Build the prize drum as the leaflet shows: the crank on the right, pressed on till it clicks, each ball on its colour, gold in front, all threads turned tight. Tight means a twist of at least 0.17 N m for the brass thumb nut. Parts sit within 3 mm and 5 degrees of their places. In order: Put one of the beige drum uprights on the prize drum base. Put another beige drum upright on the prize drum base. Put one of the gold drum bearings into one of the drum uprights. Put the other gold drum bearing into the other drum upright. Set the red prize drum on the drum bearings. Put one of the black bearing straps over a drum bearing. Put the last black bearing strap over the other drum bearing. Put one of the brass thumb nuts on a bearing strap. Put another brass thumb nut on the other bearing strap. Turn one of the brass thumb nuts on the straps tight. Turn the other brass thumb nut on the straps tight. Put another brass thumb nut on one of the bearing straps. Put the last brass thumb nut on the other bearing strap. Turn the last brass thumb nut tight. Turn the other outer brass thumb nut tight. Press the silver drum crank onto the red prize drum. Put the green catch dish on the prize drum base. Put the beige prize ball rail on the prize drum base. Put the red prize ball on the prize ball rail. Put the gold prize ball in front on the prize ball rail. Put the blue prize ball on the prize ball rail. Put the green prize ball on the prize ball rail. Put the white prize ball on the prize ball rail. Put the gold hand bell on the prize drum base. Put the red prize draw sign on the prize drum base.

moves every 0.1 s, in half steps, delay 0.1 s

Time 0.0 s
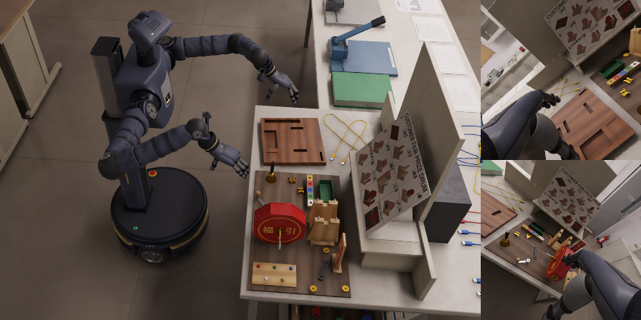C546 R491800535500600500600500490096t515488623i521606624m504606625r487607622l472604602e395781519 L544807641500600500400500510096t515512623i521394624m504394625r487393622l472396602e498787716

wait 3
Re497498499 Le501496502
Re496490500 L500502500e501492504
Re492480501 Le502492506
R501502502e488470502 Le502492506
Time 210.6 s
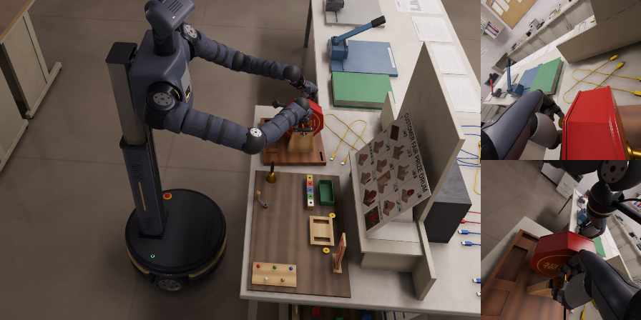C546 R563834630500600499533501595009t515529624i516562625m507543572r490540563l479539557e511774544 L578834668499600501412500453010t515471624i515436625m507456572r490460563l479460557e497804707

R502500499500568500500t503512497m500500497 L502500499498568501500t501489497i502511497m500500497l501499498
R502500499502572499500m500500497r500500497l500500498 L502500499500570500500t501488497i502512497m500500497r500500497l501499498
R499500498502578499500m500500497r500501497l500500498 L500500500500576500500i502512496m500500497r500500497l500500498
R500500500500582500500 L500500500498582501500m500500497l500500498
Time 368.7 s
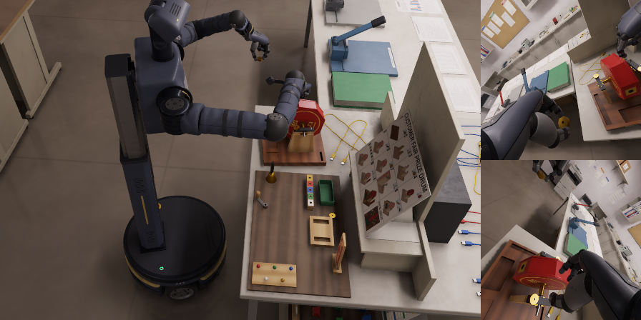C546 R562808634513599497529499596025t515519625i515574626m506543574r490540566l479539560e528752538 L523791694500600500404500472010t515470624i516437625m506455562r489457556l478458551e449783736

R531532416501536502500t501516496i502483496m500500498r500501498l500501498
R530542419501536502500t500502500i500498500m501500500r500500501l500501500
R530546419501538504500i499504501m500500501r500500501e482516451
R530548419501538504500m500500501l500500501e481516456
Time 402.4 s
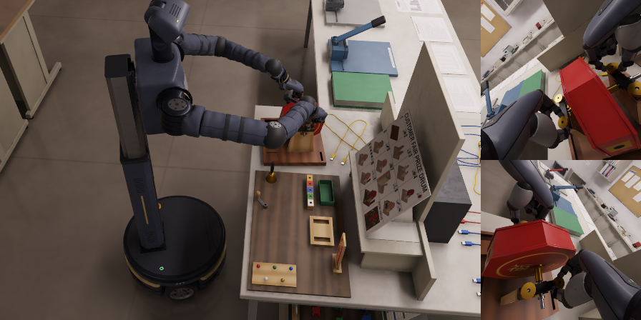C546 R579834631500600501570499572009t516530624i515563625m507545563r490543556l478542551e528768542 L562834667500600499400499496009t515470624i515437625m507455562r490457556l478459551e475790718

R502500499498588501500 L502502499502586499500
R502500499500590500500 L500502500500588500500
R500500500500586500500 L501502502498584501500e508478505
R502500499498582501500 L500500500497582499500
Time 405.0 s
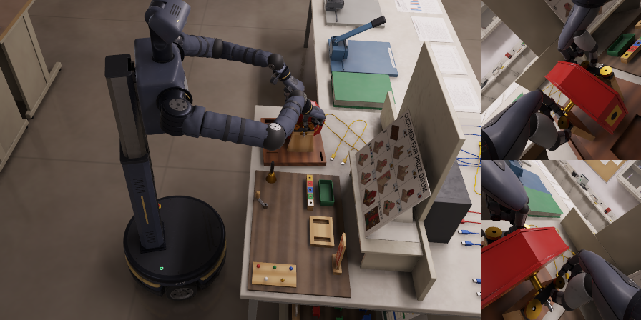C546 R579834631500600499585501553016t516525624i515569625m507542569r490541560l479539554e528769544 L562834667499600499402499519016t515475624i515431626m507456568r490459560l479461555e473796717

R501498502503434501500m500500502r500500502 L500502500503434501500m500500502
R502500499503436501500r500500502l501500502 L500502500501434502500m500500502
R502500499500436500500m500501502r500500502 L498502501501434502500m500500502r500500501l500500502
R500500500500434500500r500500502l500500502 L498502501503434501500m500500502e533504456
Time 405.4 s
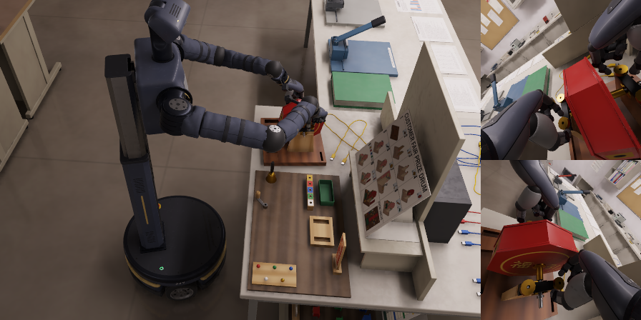C546 R579834631500600500548500588015t515525625i515569625m507542572r490541564l479539558e528770542 L563834668500600499405500468017t515475624i515431626m506455571r490460565l478461557e476801709

R498500501502440499500 L498502501503442503500
R498500501502466499500m500501501r500499501l500500501 L498500501501468504500m500501501l501500501
L500500500501490502500m500501501
hold
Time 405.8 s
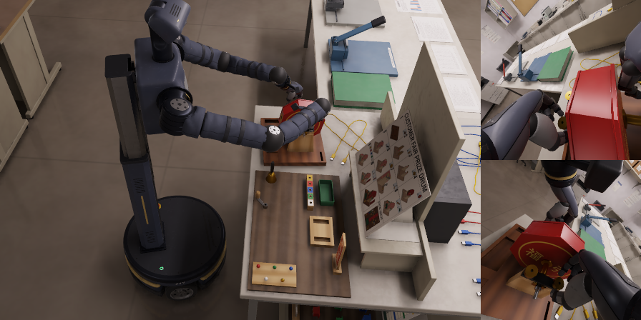C546 R579834631500600501510499599016t515525625i515569625m507543573r490541566l478539559e527775548 L563834668500600500424499435017t515475624i515431626m506456573r490460566l478461559e481802701

Lm500500501
Rt500506500i500496500 Lt500495500i500506500
R502500499
Rt500501500i500496500 Li500507500
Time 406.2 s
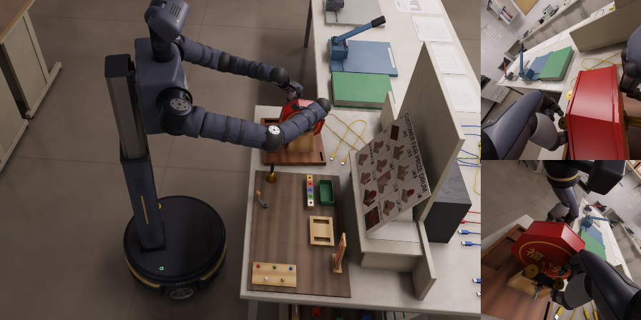C546 R579834631500600500510500599015t515526625i515568625m507543574r490540566l478539560e527774548 L563834668500600500425500434015t515475624i515432626m506456574r490460566l479461559e482802701

Ri500495500 Lt500501500i500505500
R500500500497502499500 L500500500500502500500t500495499i501506498m500500499
R500500500i500495500 Lt500489497i501510496m500500497r500500498l500500498
R500500500500510500500t500507499i501497499 L498500501500510500500t500485496i502513495r500500497
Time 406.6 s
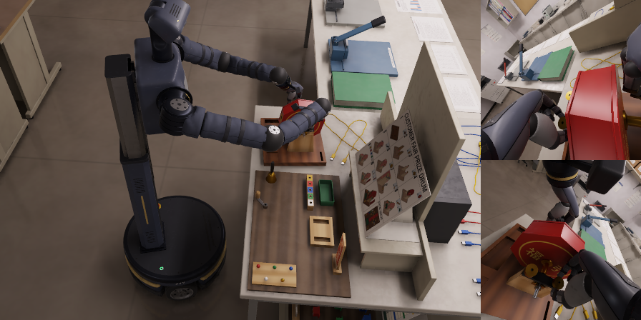C546 R579834630500600500511500599012t516526625i515564626m507543574r490540566l478539560e527774548 L563834668500600500424500434012t516474625i515437626m506456574r490460566l479461559e482802701

R501500497500534500500t500512497i501493497m500500498r500500498l500501498 L498500501500534500500i502512496m500500497l500500497
R501500497500556500500t501515496i502490496m500500497r500500497l501500497e503472467 L500498500500558500500m500500497r500500497
R500500500500566500500m500500497r500500497l501501497 L500498500499566498500m500500497r500500497l501499498
R498500501500568500500i502488497m500500497r500500497l501501497e500492483 L500498500497568499500m500500497l501499498
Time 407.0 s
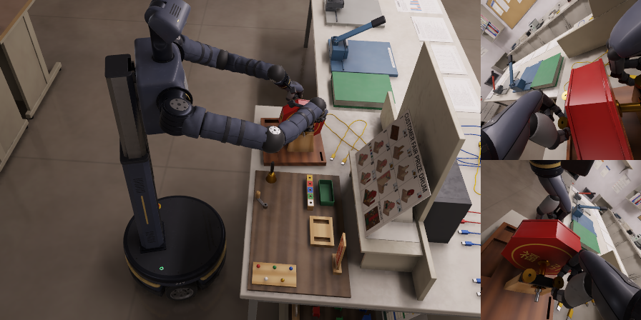C546 R579834630500600499534501594010t515529624i516563625m507543572r490540564l479539558e527771544 L563834668499600501411500454010t515472624i515438625m506456571r491460562l479461556e478801706

R498500501502568499500i501487496m500500497r500500497e493528492 L500498500498568501500m500500497r499500497l500499498e479476546
R500500500502574499500m500500497r500500497l500500498e491542505 L499498498500574500500
R500500500500584500500m500500497r500500497l500500498 L497498499500584500500m500500497r500499497l500500498
R500498500500590500500 L498498501497588499500
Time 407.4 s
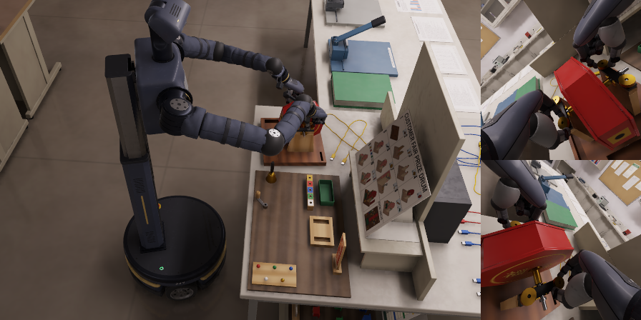C546 R579834630500600500577500564009t515529624i515563625m507544568r490540561l479540555e527774542 L563834667499600501400499506010t515472624i516438625m506456567r490460559l479459554e474796716

R500498500500590500500m500500497r500501497l500501498 L499498503496590500500t501487497i502513496m500500497r500499498l500499498
R500500500498590501500 L498498501498590501500
R499500498498590501500 L500498500498590501500
R499498498498592501500t502513496m500501498r499501499l500501499e493500590 L499498498497592499500m500499499r500499499
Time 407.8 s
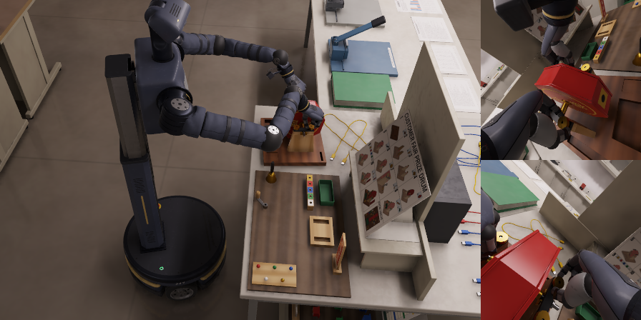C546 R579834630500600500600500502009t515529624i515563625m507544565r490541558l479541552e526778553 L562834668499600501426499567010t515471624i515437625m507456564r490459557l478459552e475791718

R497500499498594501500e490488600 L499498498497592499500
R497498499497576499500 L499498498497576499500
R497498499498538501500t502513497r500501499l500500499 L499496498500540500500
hold
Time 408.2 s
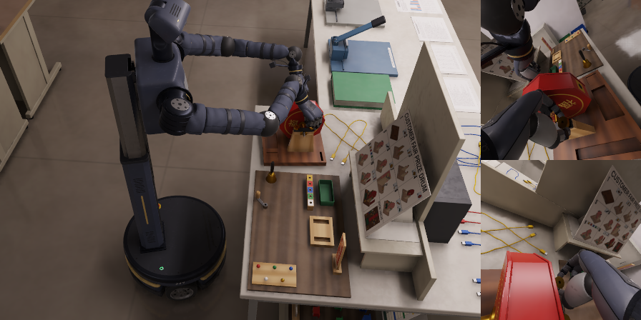C546 R579834630501600500581499441010t515529624i515563625m507545563r490542557l478542551e524777572 L562834667500600499481501598010t515471624i515437625m507455563r490458556l478458551e485788710

R497498499500502500500
hold
hold
Rt501507498i501493498 Lt500493498i501507498
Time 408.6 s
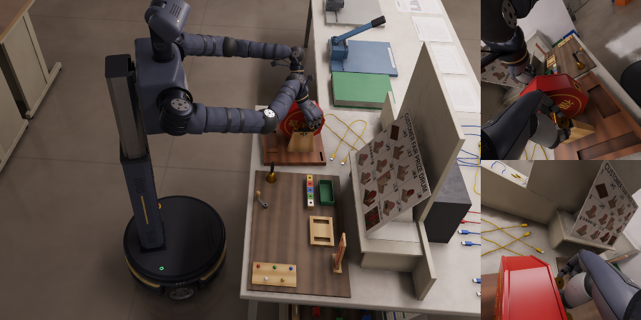C546 R579834630501600500578500437010t516529624i515563625m507545563r490542556l478542551e523777573 L562834667499600500486500599010t516471624i515437625m507455563r490458556l478458551e486787709

R497498499498494501500t500501500i500499500 L500498500500494500500t500499500i500501500
R498498501500460500500t500499500i500501500 L500498500500458500500t500501500i500499500
R500500500500422500500t500497500i500502500 L500500500500420500500t500502500i500497500
R497500499500406500500t500496500i500503500e516490400 L498500501500406500500t500504500i500496500
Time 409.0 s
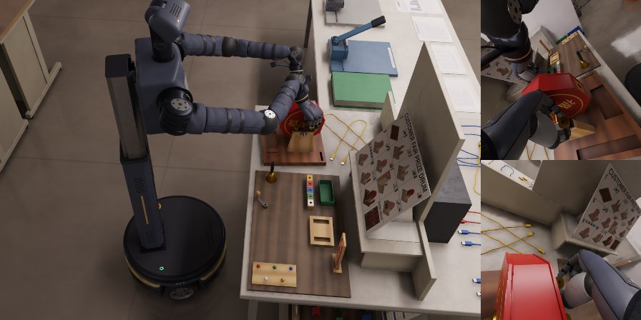C546 R579834630500600500585500448011t516528625i515564625m507545563r490542556l478542551e524778570 L563834667499600500472500596012t516472625i515436626m507455563r490458556l478458551e484788711

R497500499501404502500 L497500499500406500500e449542519
R500500500501404502500 L499500498502406499500t500502500e458570486
R500500500501402502500 L500502500502404499500i500498500m500501503r500501502l500501501e471564474
R500500500503404501500i500501500m500499505r500500503l501498504e500484442 L501502502500404500500m500501506r500501504l501503503
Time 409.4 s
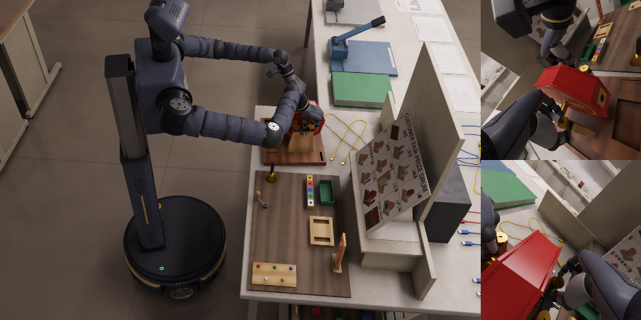C546 R579834630500600499599500517016t516525625i515567625m507545563r490542556l478542551e527775551 L562834667499600500416499555017t515476625i515433626m507455563r490458556l478458551e473797715

R500498500502414499500m500500506r500499504l500499503 L501500502500414500500l500502505
R500498500502426499500m499500506r500498507l501498506 L500500500502426499500m500500506r500501506l500501503
R500498500503432501500t499500500m499500502r500500504 L500502500503430501500t500499500m500500505l500500502
R502500499503432501500m500500502r500500504l500500503 L500502500503430501500m500501504r500500504l501500502
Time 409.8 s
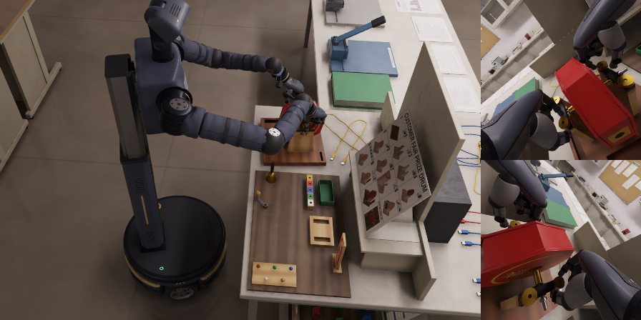C546 R579834630500600499568501574017t516524625i515568625m507544569r490541560l478540554e527773542 L563834668500600499400500493017t515476625i515431626m507456569r490459561l478461555e472804709

R502500499502432499500m500500502r500500502l500500502 L498502501503432501500m500500502r500500502e528512454
R500500500500432500500r500500502l500500502 L497504499501432502500m500500502r500500502l500500502e532504454
R499500503500444500500m500500502r500500502 L498502501501444502500l500500502
R497500503502470499500m500500502r500499501 L498500501503472501500
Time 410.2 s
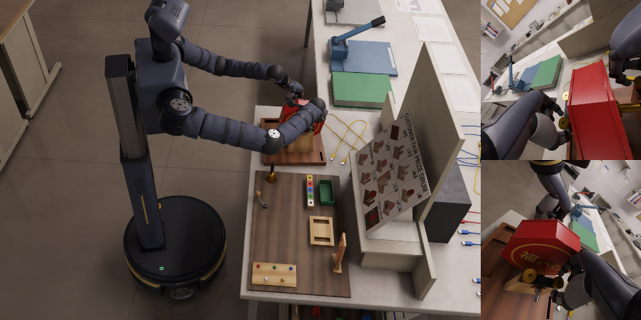C546 R579834630500600499523500597017t515524625i515569625m506544571r490541564l478539558e527775546 L563834668501600499417500444016t516475625i515431626m507456573r490460565l479461557e478807699

Rm500500502r500499501
Rm500500502 Ll500500501
L499500498501500502500
hold
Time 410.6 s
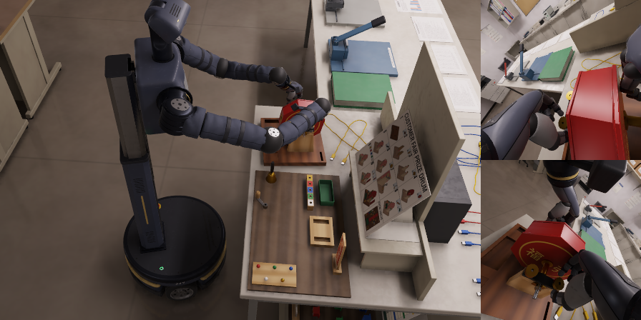C546 R579834631500600500510499600017t515524625i515569625m506544573r490540566l478539559e526777548 L562834668500600500425500434016t516475625i515431626m507456574r490460566l479461559e480807696

hold
hold
R501500497498500501500t500504500i500496500 Lt500496500i500504500
Rt500506500i500495500 L500500500t500495500i500506500
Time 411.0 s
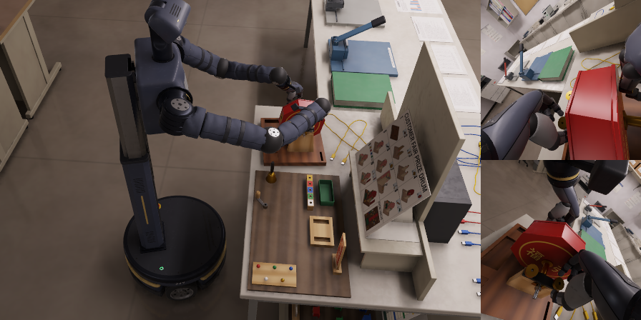C546 R579834631500600500510500600017t515524625i515569625m507544574r490540566l478539559e527777548 L562834668500600500425500434016t516475625i515431626m507456574r490460566l478461560e480807696

R502500499500502500500t500506500i500495500 L500500500500502500500t500495500i500506500
Rt500503500i500494500 Lt499500500i500506500
Rt500504499i500496499 Lt500497499i500504499
R500500500500506500500t501509497i501492497m500500498r500500498l501500499 L500502500500506500500t500492498i501508498m500500498r500500499l500500499
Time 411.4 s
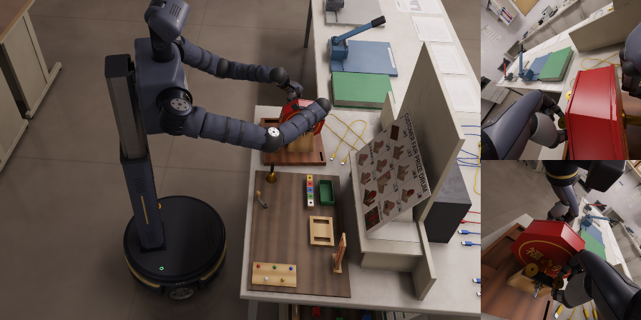C546 R579834630500600500511500599012t515528625i515565626m507544574r490540566l478539559e527776548 L562834667500600500424500435012t515473625i515435626m507456574r490460566l478461560e480807696

R500500500498530501500t501514496i502488496m500500497r500500497l501500497 L500502500500530500500t501486496i502512496m500500497r500500497l501500497
R502500499498556501500t501514496i502488496m500500497 L500500500500556500500t501485496i502513496m500500497
R500498500500568500500t501511497i502490497m500500497r500500497 L498500501498568501500t501485496m500500497r500500497l501499497
R498498501502570499500t502509498i501491498m500500497r500500497l500500498 L501498502497570499500m500500497r500500497l501499497
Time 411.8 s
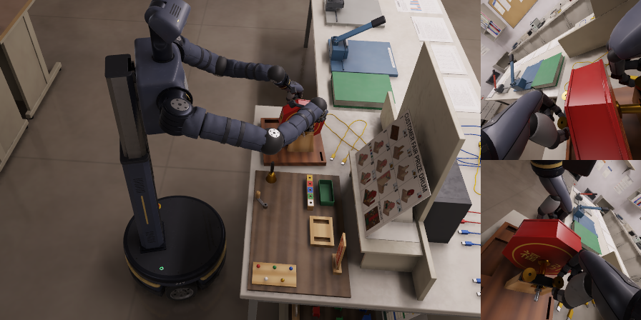C546 R579834630500600499533501595009t514529624i515563625m507544571r490540563l479540557e527775545 L563834667499600501412500453009t516471624i515438625m507456572r491460563l479461557e477807701

R500498500502570499500t503511497i501490497m500500497l500500498 L501500502497570499500i502513496m500500497e478478551
R500498500500574500500t503513497i501488497m500500497r500500497l500501498 L500500500499574498500t499486496m500500497r499500497l500500498
R500500500500578500500i502488496m500500497l501501498 L500498500500578500500
R501500502500584500500t503511497i502489497m500500497r500501497l500501498 L501498502498584501500m500500497r500499497l500500498
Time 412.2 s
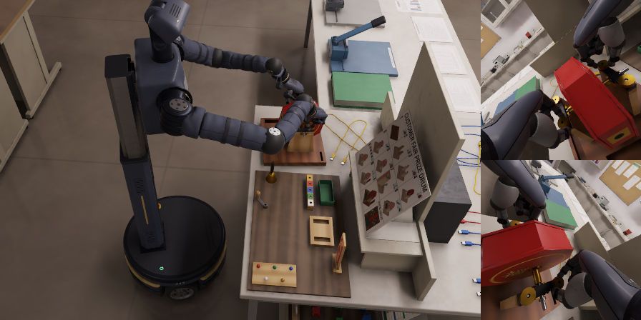C546 R579834630500600499576501564009t514530624i515563625m507544568r490540560l479540554e527772542 L562834667500600500400500505009t517471624i515438625m507456568r490460560l479460554e472803712

R500500500500590500500t503512496i502488496m500500497l500501498 L501500502497590499500
R500498500499594498500 L500500500497592499500t498487496m500500497r500499498l500499498
R500498500497594499500m500501498r500501499l500501499e497506584 L500498500497594499500
R500500500498594501500t503513497l500501499 L500498500497596499500
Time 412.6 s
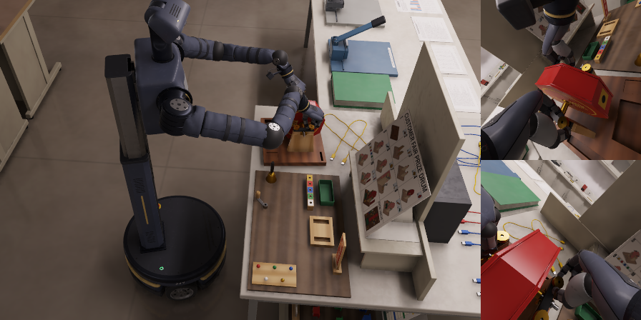C546 R579834630500600500600500504009t514529624i516563625m507544564r490541557l478541552e527775553 L562834667499600500424499565009t517471624i515438625m507456565r490459557l479460552e474796715

R500498500500596500500 L500498500500594500500t498486496m500499498r500499499l500499499
R497498499498578501500t504514497r499501499 L501498497500576500500
R497500499498540501500 L501498497498540501500
Lr499498499
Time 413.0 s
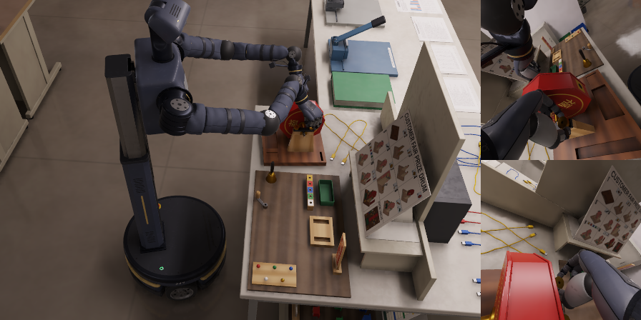C546 R579834630501600500581499441010t514529624i516562625m507545563r490542557l478542551e524776572 L562834667500600500480500598009t516471624i515438625m507455563r490458556l478458551e485791708

R497498499t504509497i501493498r500501499 L500498500500502500500
Rt503506498i500496499r500501500 L500498500t498489497i502511496
Rt501503499i500498499 Lt499494498i501506498r500501500
Rt499500500i500499500r500499500 Lt500499500i500501500
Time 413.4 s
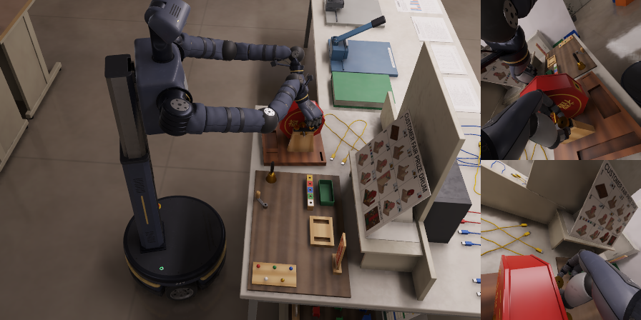C546 R579834630501600500578499437010t515529624i516563625m507545563r490543556l478542551e524776573 L562834667500600500485500599009t516471624i515437625m507455562r490457556l478458551e486791707

R500500500501482502500t499499500i500501500e507490478 L500498500500482500500t500501500i500499500
R500500500501440502500t499498500i500502500 L502500499502440499500t500503500i500498500
R500498500500408500500t500496500i501503500 L500500500502408499500t500504500i500497500e440536539
R499500498500398500500 L497500497500400500500i500498500e438564510
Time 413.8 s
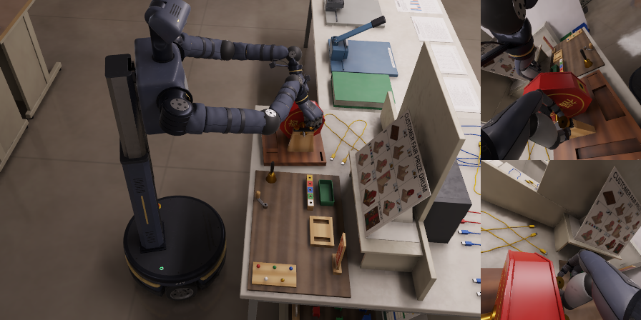C546 R579834630500600500589500455013t515527624i515566625m507545563r490542556l478542551e526775567 L563834668500600500465500594013t516473624i515435626m507455562r490458556l478458551e482792710

R497500499501398502500i500501500m500500501r500500501 L499500498500398500500t500501500i500497500m500500501r500500501l500500501e450576480
R498502501501398502500i499501500m500499505r500499504l500499501 L502502499500398500500m500501506r500502503l500502504
R500500500503398501500m500498507l501498505e500484436 L503500501500398500500m499501508r500501506l500501503e481542471
R500498500502408499500m500498508r500499507l501498506 L501500502502410499500t499500500m499502508r500501504l501502505
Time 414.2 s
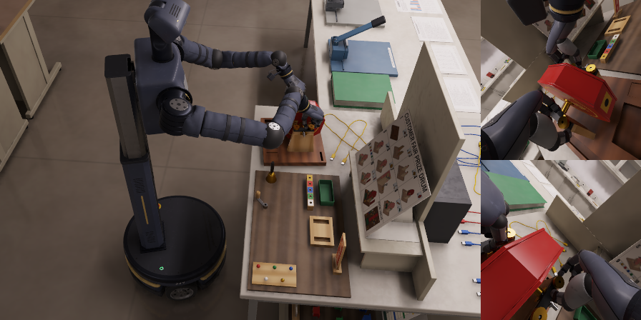C546 R579834630500600499595501530017t515525624i516567625m507545564r490541557l478542551e527773548 L563834667499600500410499543017t516475624i515431626m507455564r490458557l478459552e471805709

R502496499502424499500m500500503e498488473 L498500501502424499500m499500506l501500503
R500500500503432501500m499500502r500500504l500500503 L497502499502432499500m500501503r500499504l500500503
R503500501503434501500m499500502r500500502l500500502 L499502498503434501500m500500502l500500502
R503500501503434501500r500500502 L499502498501434502500m500499502
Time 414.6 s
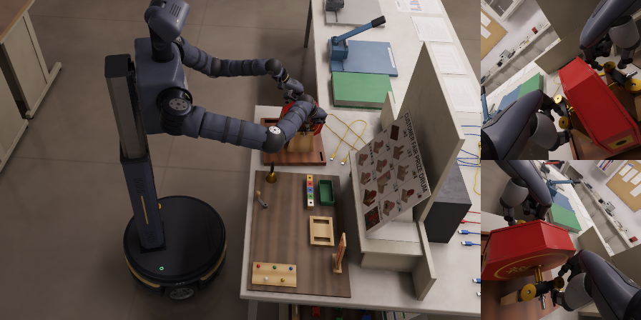C546 R579834630500600499560501580016t515524624i515568625m507543571r490540564l479540557e527771542 L563834668501600499401500483016t515475624i515431626m506457573r490459562l478460557e471812701

R500500500500434500500m500500502 L499502498501434502500r500500502l501500501
R498500501500438500500m500501502l500499501 L499502498503438501500m500499501r500501501l501500501
R498500501502460499500 L500500500503462501500
L498500501501486502500r500501501l500501501
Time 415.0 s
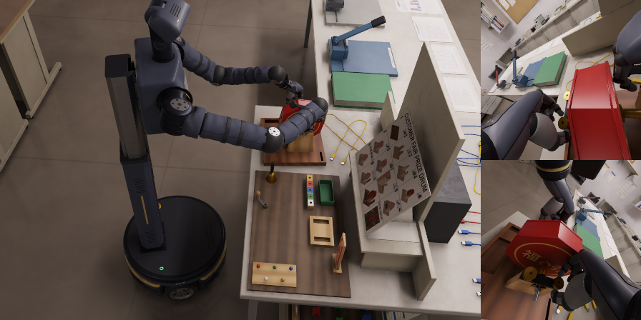C546 R579834630500600499516501599016t515524624i515569625m506543573r490540566l479540559e527775547 L563834668501600499421500439017t515475624i515431626m506456574r490459565l479460558e476814690

L498500501501498502500
hold
Rt501504500i500496500 L499500498t500496500i500505500
Rt500505500i500495500 Li500506500
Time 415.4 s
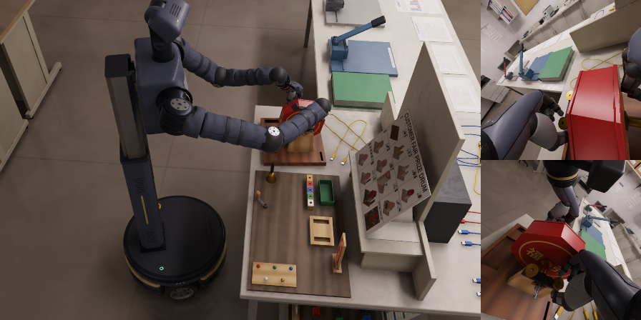C546 R579834631500600500510500600017t515524624i515569625m506543574r490540566l478539559e527776548 L563834668500600500425500434017t515475624i515431626m506456574r490460566l478461559e477814689

R500500500498502501500i500495500 L498500501501500502500t500496500i500506500
R500500500t500499500i500495500 Lt500501500i500507500
R500500500i500495500 L499500503500502500500i500507500
Rt500504499i500496499 Lt500496499i500505498
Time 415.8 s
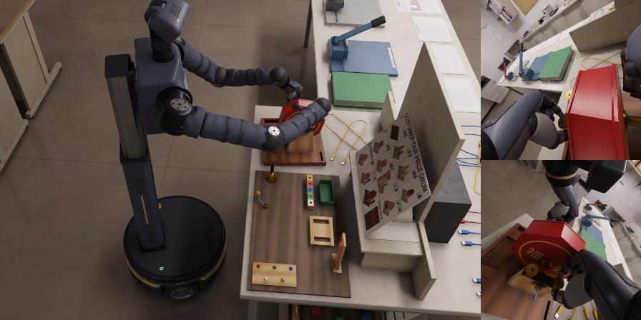C546 R579834630500600499511501599011t515527624i515564626m506543574r490540566l478539559e527776548 L562834668500600500425500434011t515473624i515436626m506456574r490460566l478461559e477814688

R500500500500506500500t501510498i501492497m500500498r500500498l501500498 L500502500500506500500t500489498i501507497m500500498r500500498l501499498
R501500497500530500500t501514497i502488496m500500497r500500497 L499500498500528500500t501484496i502511495m500500497r500500497
R501500497500554500500l501501497e504474464 L499498498500554500500l501500497
R499500498499564498500t502513497i502488496m500500497r500500497 L500498500500566500500i502512496m500500497r500500497l500500497e478490555
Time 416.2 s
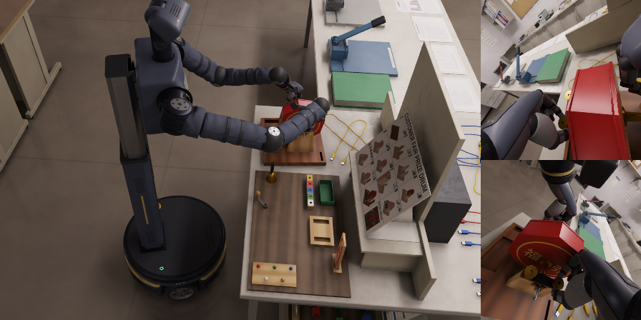C546 R579834631500600499521501598010t515528624i515562625m506544573r490540564l479539558e527775547 L562834668499600500419500442010t515472624i515438625m506456573r490460565l479460558e476814691

R498500501500566500500m500500497r500500497l501500498e498492477 L502498499500568500500i502513496m500500497r500500497
R498500501500568500500m500500497r500500497l500500498e495518491 L502498499497568499500m500500497r500500497l500500498
R500500500500572500500 L501498497497572499500m500500497r500500497l501499498
R500500500500580500500m500500497r500500497l500500498 L499498498498578501500
